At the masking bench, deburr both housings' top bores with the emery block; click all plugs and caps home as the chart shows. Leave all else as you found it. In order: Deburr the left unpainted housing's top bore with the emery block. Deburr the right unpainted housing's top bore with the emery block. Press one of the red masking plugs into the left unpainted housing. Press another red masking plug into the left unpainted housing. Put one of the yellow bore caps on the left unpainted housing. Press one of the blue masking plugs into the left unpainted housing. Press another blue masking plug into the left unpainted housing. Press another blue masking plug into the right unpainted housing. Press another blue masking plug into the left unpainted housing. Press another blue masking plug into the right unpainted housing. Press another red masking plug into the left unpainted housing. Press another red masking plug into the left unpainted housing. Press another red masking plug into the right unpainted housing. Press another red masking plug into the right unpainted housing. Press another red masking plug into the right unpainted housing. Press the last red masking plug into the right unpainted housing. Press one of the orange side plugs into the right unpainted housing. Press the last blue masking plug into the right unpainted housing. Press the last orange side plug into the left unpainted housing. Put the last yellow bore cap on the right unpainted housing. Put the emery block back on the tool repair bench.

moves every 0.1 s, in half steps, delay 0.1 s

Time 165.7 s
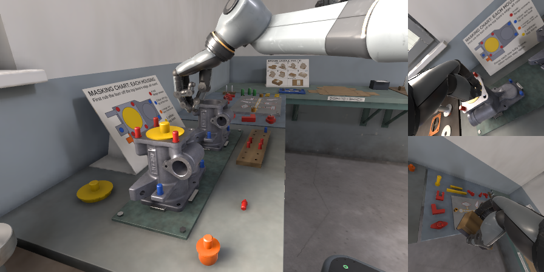C521 R613497540500600500446500584042t516515624i526573624m506573624r485573620e715470506 L487530385492600503594509468000t517459624i524448625m506449624r487459563e567495301

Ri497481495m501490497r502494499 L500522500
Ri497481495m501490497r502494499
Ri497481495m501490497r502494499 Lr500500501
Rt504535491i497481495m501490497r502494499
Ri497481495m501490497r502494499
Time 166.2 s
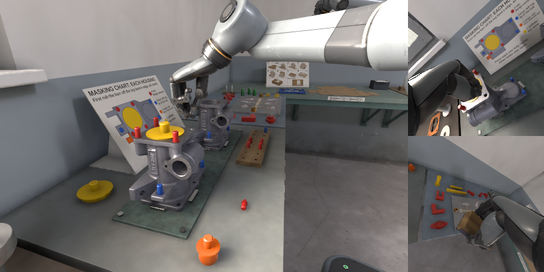C521 R613497540500600500446500584042t516515624i526573624m506573624r485573621e715470506 L487534385492600503594509468000t517459624i524448625m506449624r487459562e567496301

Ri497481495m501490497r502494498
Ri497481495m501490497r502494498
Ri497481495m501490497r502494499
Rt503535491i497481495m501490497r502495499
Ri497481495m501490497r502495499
